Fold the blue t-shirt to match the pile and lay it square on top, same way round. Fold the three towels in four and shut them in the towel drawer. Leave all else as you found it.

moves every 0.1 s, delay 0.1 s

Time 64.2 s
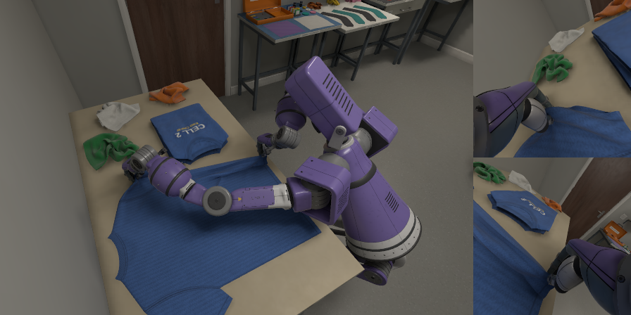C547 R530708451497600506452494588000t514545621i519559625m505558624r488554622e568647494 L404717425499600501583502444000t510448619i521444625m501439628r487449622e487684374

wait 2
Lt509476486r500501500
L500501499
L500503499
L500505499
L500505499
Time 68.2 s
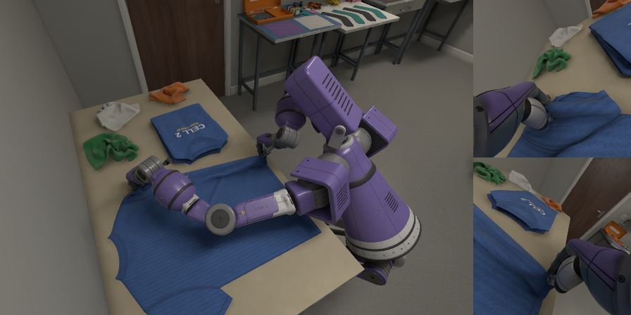C547 R530708451497600506452494588000t514545621i519559625m505558624r488554622e568647494 L410719415498600501583502444000t512442617i525442626m505437629r487449622e490688359

hold
hold
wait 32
L499496497
L497494501
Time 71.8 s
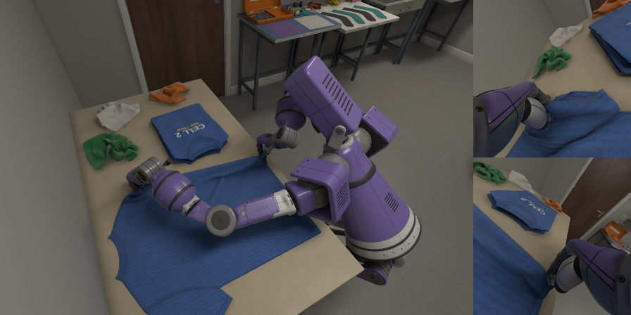C547 R530708451497600506452494588000t514545621i519559625m505558624r488554622e568647494 L410719414498600501583502444000t512442617i525442626m505437629r487449622e490688358

L496493505
L496494507
L496494508
L496494509i495522490
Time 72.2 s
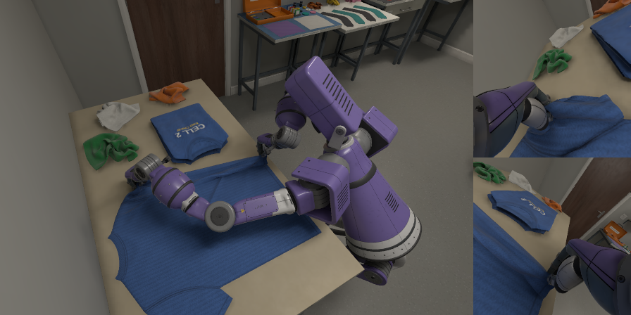C547 R530708451497600506452494588000t514545621i519559625m505558624r488554622e568647494 L409718416499600500583501444000t512443617i525443625m505437628r487449622e489687362

L495494509
L495495510
L495496511
L495496511
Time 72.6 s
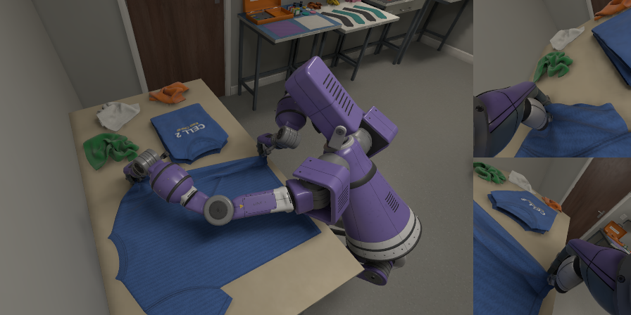C547 R530708450497600506452494588000t514545621i519559625m505558624r488554622e568647494 L407716420499600501583501445000t511443617i523443626m504437628r487449622e488686368

L494496510
L495495510
hold
L499498503
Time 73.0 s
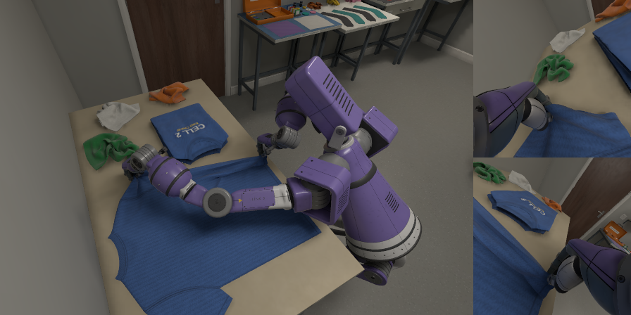C547 R530708451497600506452494588000t514545621i519559625m505558624r488554622e568647494 L404714425499600501583501444000t511443617i523443626m504437628r487449622e487684374

hold
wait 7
L500499500
L500497500
L500495500
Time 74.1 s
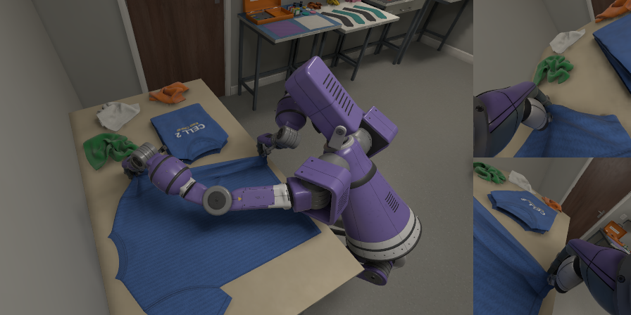C547 R530708451497600506452494588000t514545621i519559625m505558624r488554622e568647494 L404714425498600501583502445000t511443617i523443626m504437628r487449622e487684375

L500494500
L500494500
L500493500
L500493500
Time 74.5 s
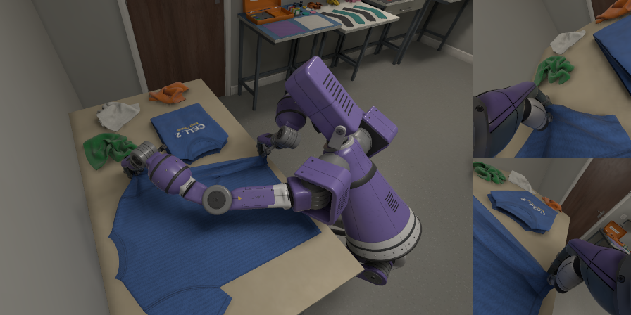C547 R530708451497600506452494588000t514545621i519559625m505558624r488554622e568647494 L404713425499600500583501445000t511443617i523443626m504437628r487449622e487683375

L500492500
L500492500
L500491500
L500491500
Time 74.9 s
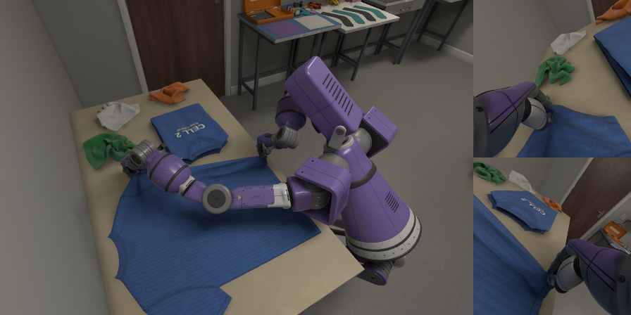C547 R530708451497600506452494588000t514545621i519559625m505558624r488554622e568647494 L404711425499600500583501445000t511443617i522443626m504437628r487449622e486682376

L501490500i497522489
L501490500
L501489500
L500488500
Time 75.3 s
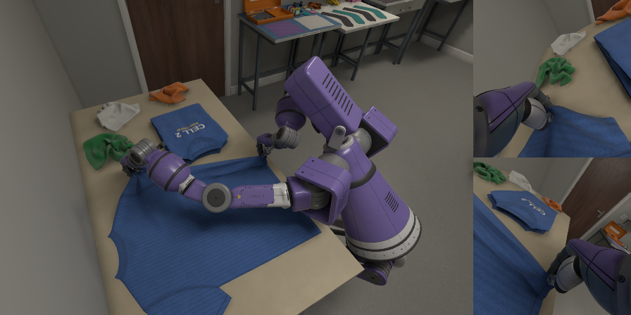C547 R530708451497600506452494588000t514545621i519559625m505558624r488554622e568647494 L404710425499600500583501445000t511443617i523444625m504437629r487449622e486681376

L501487500
L501487500
L502486500
L502485500
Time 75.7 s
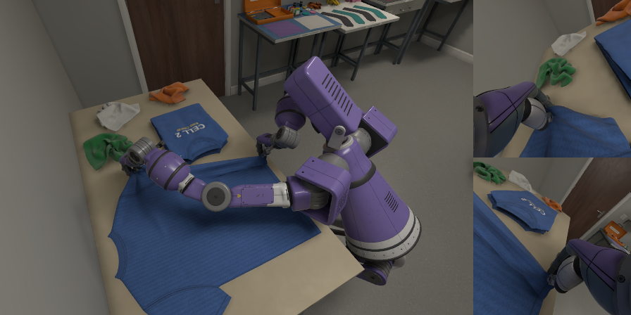C547 R530708451497600506452494588000t514545621i519559625m505558624r488554622e568647494 L404708425499600500583500445000t511443617i523444625m504437629r487449622e486680377

L502484500
L502484500
L502483500
L502482500
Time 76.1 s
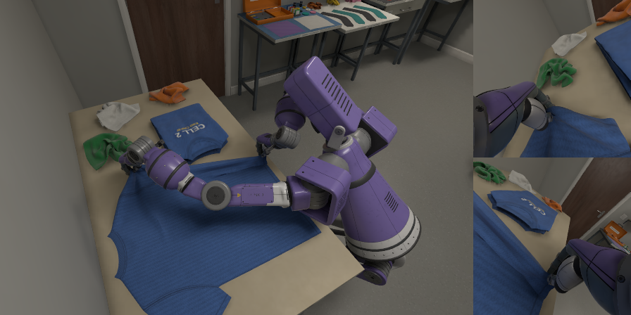C547 R530708451497600506452494588000t514545621i519559625m505558624r488554622e568647494 L404707425500600500583500445000t511443617i523443625m504437629r487449622e486680377

L502481501
L502480501
L502479500
L502478500
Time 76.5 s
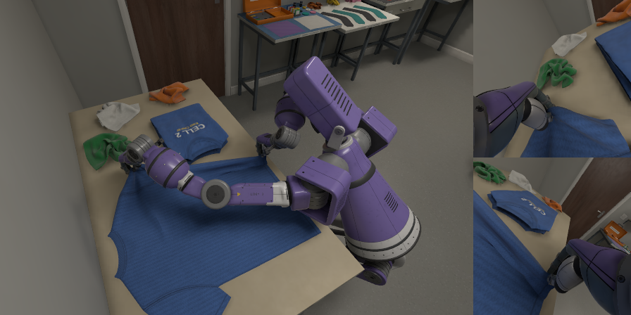C547 R530709451498600506452494588000t514545621i519559625m505558624r488554622e568647494 L404706425500600499583499445000t511443617i523443625m504437629r487449622e486679378

L503477500
L503476501
L503475500
L502479500r500501500
